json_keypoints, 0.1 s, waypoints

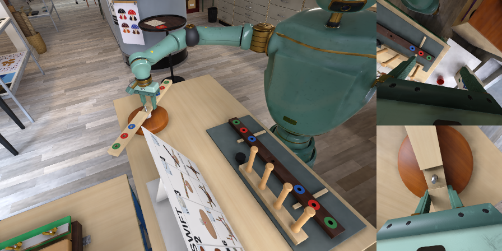R 561 -494 67, 0 0 -100, 45 -89 0, 39. L 421 326 278, 0 0 -100, 0 100 0, 110. Base. Camera 918 186 625, -48 -55 -69, -72 69 -5
{"right": {"points": [561.8, -494.0, 187.4, 547.8, -467.7, 67.4, 574.6, -520.7, 67.4]}, "left": {"points": [420.9, 325.8, 397.6, 420.8, 390.7, 277.6, 420.9, 260.7, 277.7]}, "base": [0.0, 0.0, 0.000]}

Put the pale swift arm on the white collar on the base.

{"right": {"points": [562.0, -493.9, 188.3, 549.9, -472.2, 68.3, 572.2, -516.1, 68.2]}, "left": {"points": [420.3, 326.0, 397.8, 420.2, 390.9, 277.8, 420.4, 260.9, 277.8]}, "base": [0.0, -0.2, 0.000]}
